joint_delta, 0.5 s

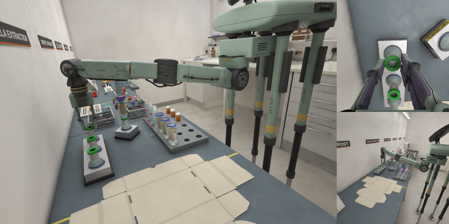R joints -10 103 96 42 77 96 57, 898 -139 903, 0 0 -100, -100 0 0, 34. Torso joints 609. Base. Camera 831 650 1200, -34 -87 -36, -91 40 -8

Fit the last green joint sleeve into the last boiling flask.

R497495502506502494498496 B500500500
